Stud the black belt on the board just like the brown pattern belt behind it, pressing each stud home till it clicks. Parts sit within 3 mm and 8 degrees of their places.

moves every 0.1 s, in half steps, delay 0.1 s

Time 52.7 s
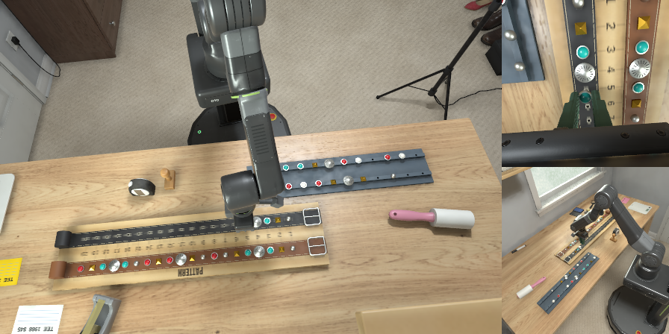C564 R484720309500600500509500400018e486591369

R500498502
hold
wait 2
R502500502
hold
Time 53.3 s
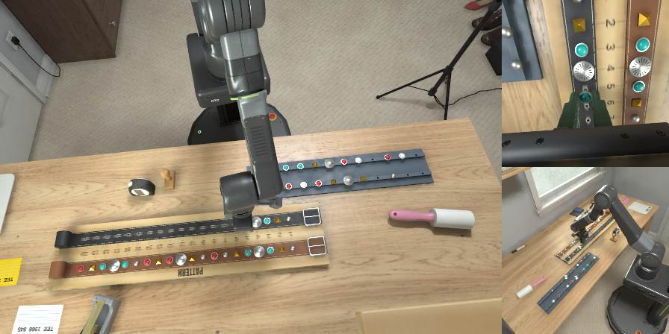C564 R484720309500600500509500400018e486591369

hold
hold
R500510502
R498522502
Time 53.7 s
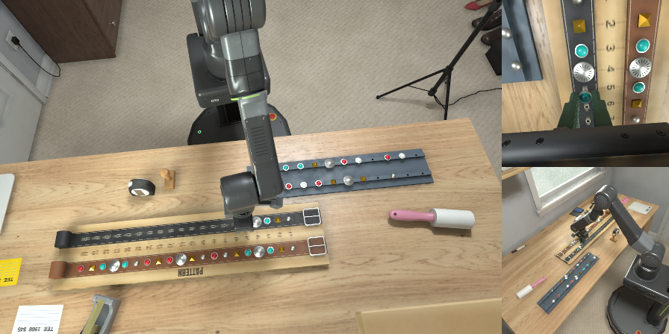C564 R484721309500600500509500400018e487591368

R498520502
R500512500
R500508502
R500508502
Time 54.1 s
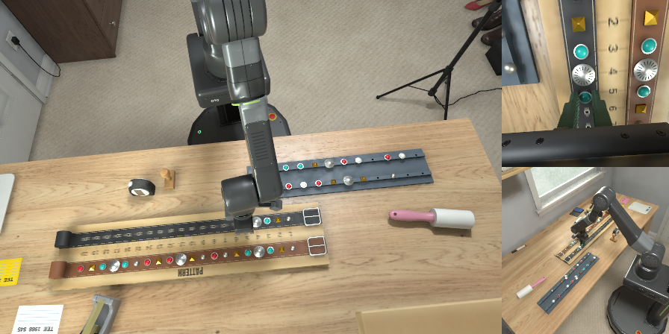C564 R484725309500600500509500400018e487593366

R500508502
R500506502
R500504502
R500504502
hold
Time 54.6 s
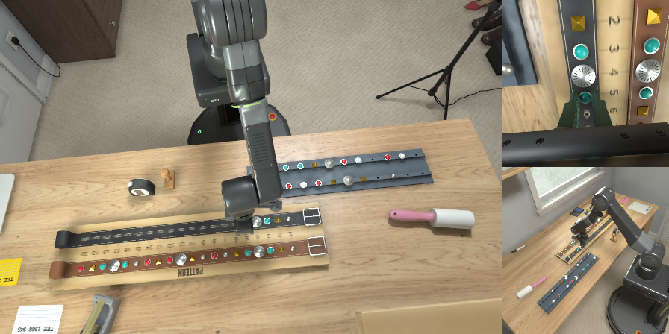C564 R484726309500600500509500400018e487594366

hold
R500502502500502500515
R500498502
R500498502500500500500
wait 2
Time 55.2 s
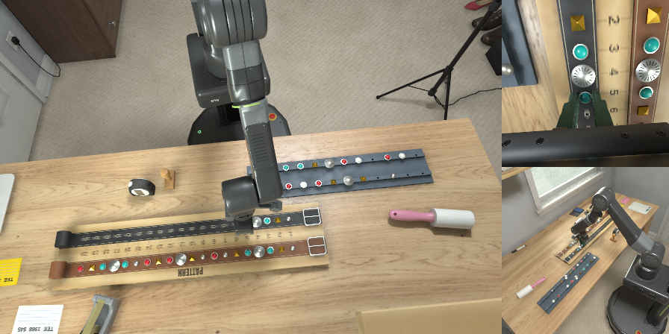C564 R484726309500600500509500400033e487594366

R500496502
R500484502
R503468504
R518452509
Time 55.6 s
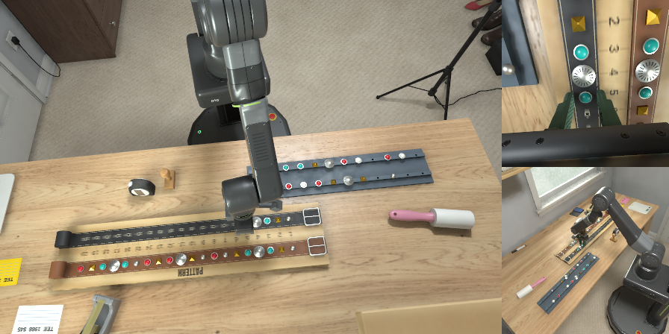C564 R484724309500600500509500400033e487592368

R539446515
R565458525
R585474533
R594486538
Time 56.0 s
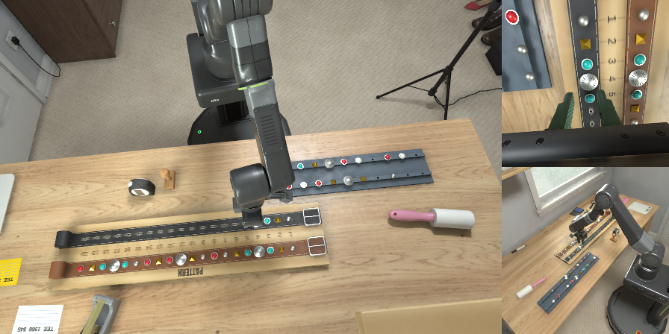C564 R494715313500600500509500400033e493586375

R596492537
R596498537
R596498537
R596498537
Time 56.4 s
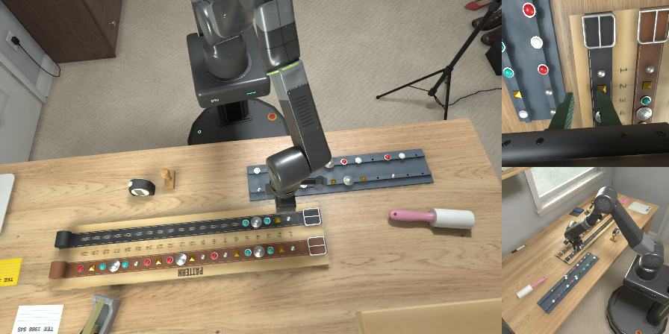C564 R515714321499600500509500400033e504585381

R596498537
R596500537
R596500537
R596498537
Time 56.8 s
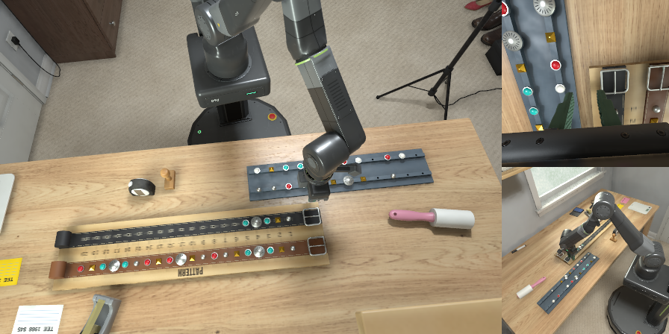C564 R536714329499600500509500400033e515586387

R596498537
R594500538
R594504536
R594514536
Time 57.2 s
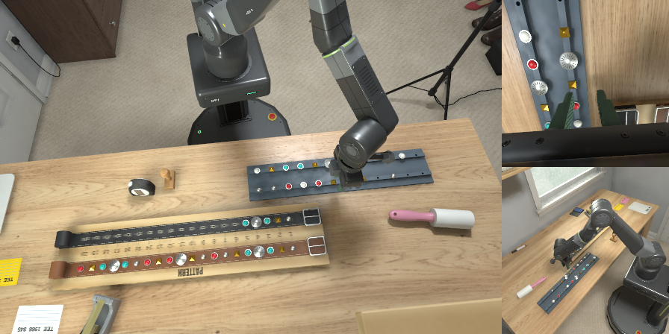C564 R557714337499600500509500400033e525589393

R588526535
R562536525
R533540514
R511528506
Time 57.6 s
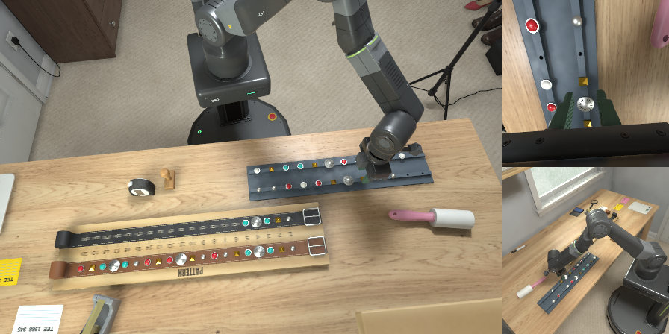C564 R573720343499600500509500400033e535596394

R503508504500498498500
hold
hold
hold
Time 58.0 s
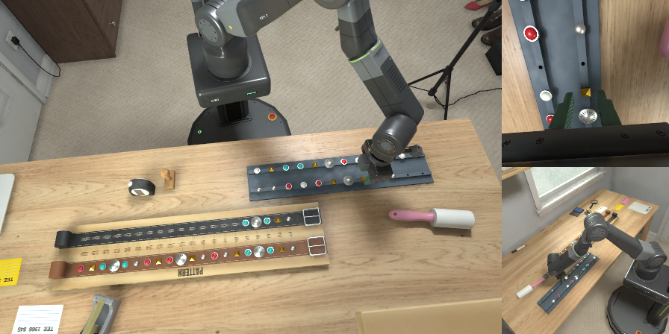C564 R574723343500600500510500400033e535597394

hold
R496498501
hold
R496498501
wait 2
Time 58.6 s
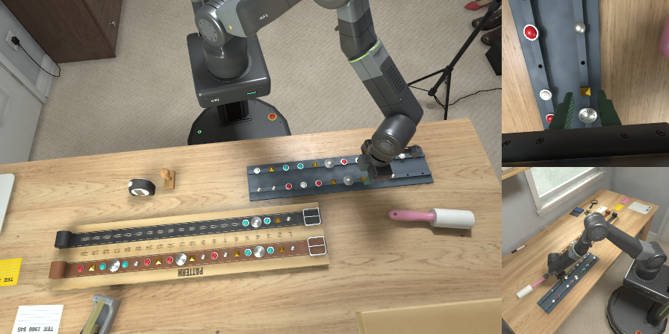C564 R574723343500600500510500400033e535597394

R498498500
R498506500
R498520502
R498524502
R498518502
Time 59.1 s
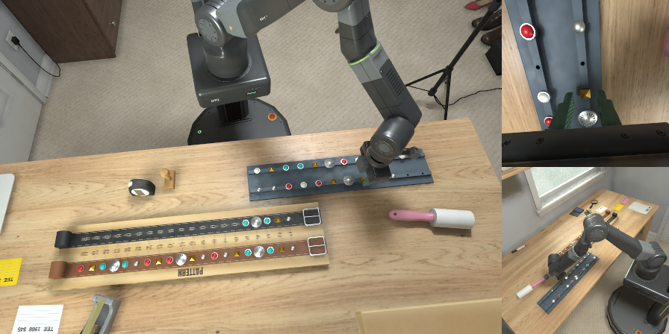C564 R574726343500600500510500400033e537599393

R498510500
hold
hold
R498498502500500500468
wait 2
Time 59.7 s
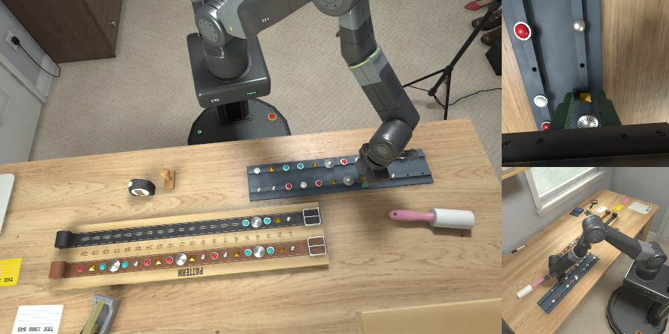C564 R574728343500600500510500400033e537600393

hold
hold
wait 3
R498482500
R494464499
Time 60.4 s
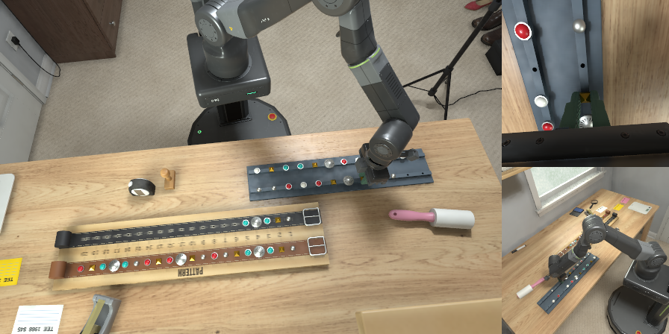C564 R574728343500600500510500400014e537599393

R481446495
R461440489
R433450478
R407466470
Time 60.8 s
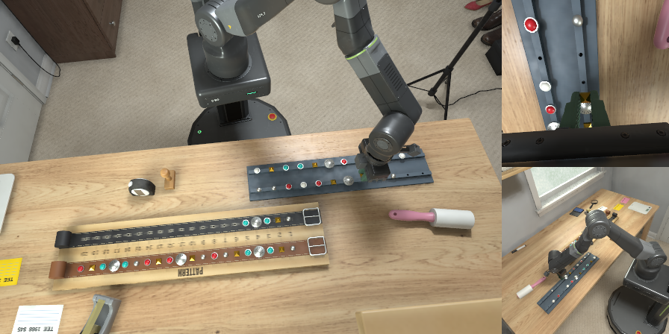C564 R568717341500600500510500400014e529591394

R396482466
R394492464
R394498464
R392498465
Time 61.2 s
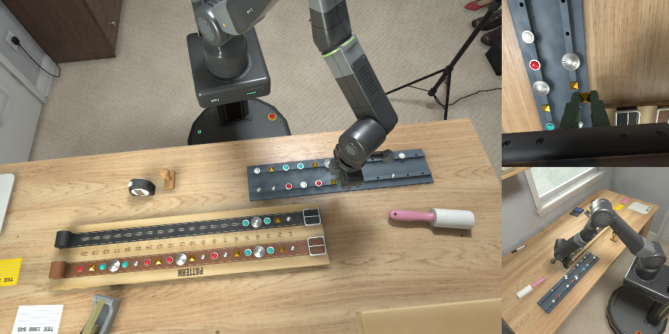C564 R547714333500600500510500400014e517586389

R392498465
R394498464500502500500
R394498464
R394498464
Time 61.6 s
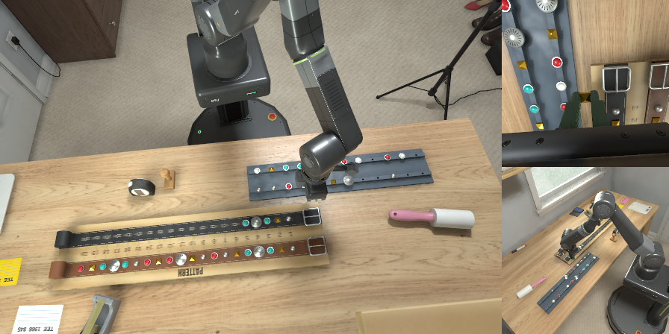C564 R524714325501600500509500400014e505585383

R394498464
R394498464
R394500464
R394502464
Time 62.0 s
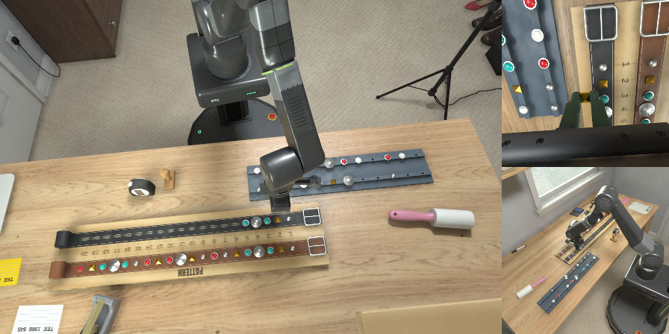C564 R501714317501600500509500400014e493585377

R396508466
R401516469
R424528475
R452536484
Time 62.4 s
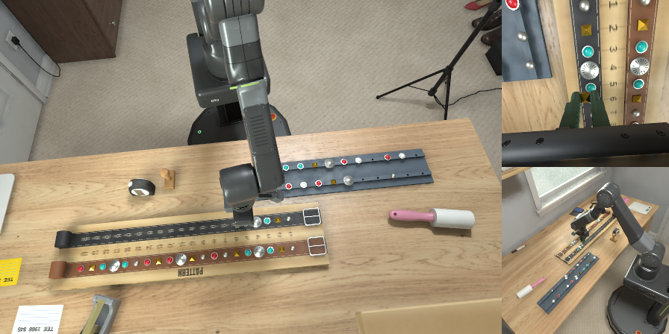C564 R480716310501600500509500400014e483589370

R479524494
hold
R500498502
hold
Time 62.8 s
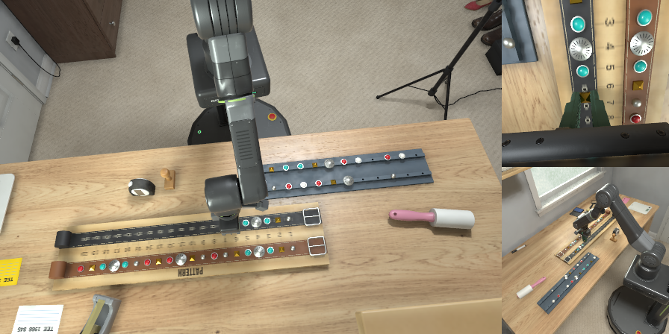C564 R475721308500600500509500400014e482591368

R500500502
hold
R503500504
hold
hold
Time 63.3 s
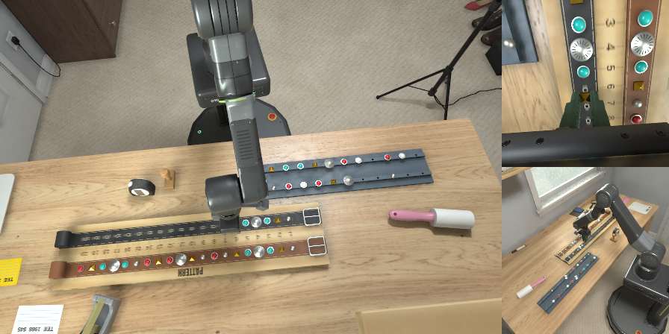C564 R476721308500600500509500400014e482591367

hold
R500510502
R500522502
R500522502
R500512502
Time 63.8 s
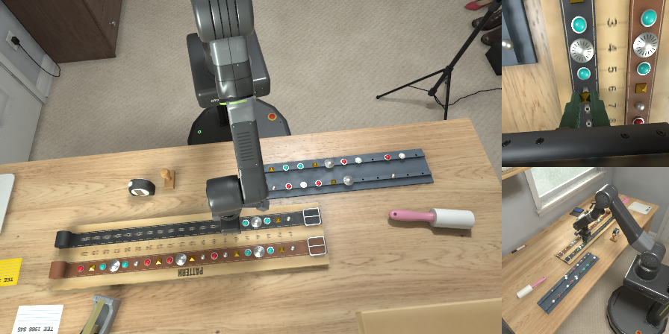C564 R476724308500600501509500400014e482593366

R500508502
R500508502
R500508502
R500506502
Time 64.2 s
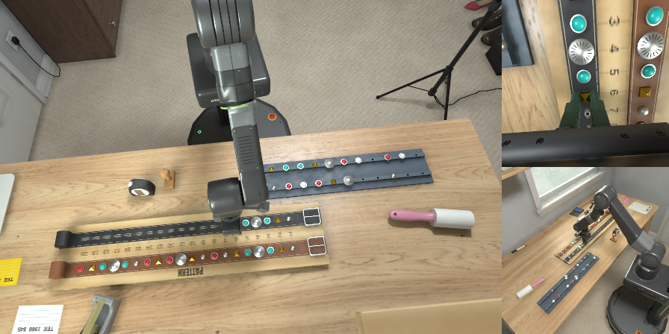C564 R476726308500600500509500400014e482594365

hold
hold
R500502502500500500515
R500500502500500500518
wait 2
